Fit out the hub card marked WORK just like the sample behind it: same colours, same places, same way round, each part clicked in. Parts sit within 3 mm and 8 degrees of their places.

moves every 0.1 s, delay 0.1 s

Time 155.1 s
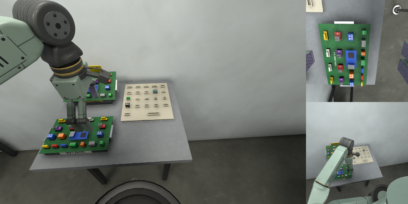C546 R454581316500600501507501400120e416541236

done
